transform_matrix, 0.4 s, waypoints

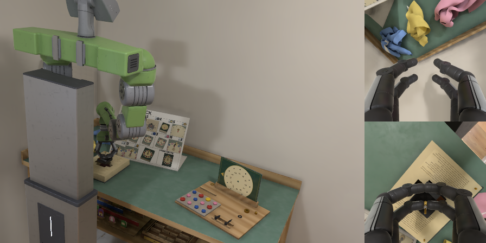R 349 150 876, -19 -19 -96, -70 72 0, 0, tips 18 -6 129, 18 4 129, -18 9 130, -18 -9 130. L 422 500 1106, 30 7 -95, -78 59 -20, 30, tips 18 23 147, 18 -23 147, -18 -23 147, -18 23 147. Base. Camera -1028 -926 1816, 84 40 -37, 46 -88 9
right matrix: -0.689 -0.699 -0.192 0.349 -0.673 0.715 -0.191 0.150 0.271 -0.002 -0.963 0.876; gripper: 0.000; thumb: 0.018 -0.006 0.129; index: 0.018 0.004 0.129; middle: -0.018 0.009 0.130; ring: -0.018 -0.009 0.130
left matrix: -0.545 -0.784 0.297 0.422 -0.806 0.588 0.073 0.500 -0.231 -0.200 -0.952 1.106; gripper: 0.030; thumb: 0.018 0.023 0.147; index: 0.018 -0.023 0.147; middle: -0.018 -0.023 0.147; ring: -0.018 0.023 0.147
base: 0.000 0.000 0.000

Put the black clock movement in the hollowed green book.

right matrix: -0.670 -0.720 -0.180 0.347 -0.695 0.694 -0.190 0.157 0.262 -0.002 -0.965 0.872; thumb: 0.018 0.009 0.118; index: 0.018 -0.018 0.110; middle: -0.018 -0.016 0.111; ring: -0.018 0.016 0.111
left matrix: -0.546 -0.784 0.297 0.422 -0.805 0.588 0.073 0.499 -0.232 -0.199 -0.952 1.106
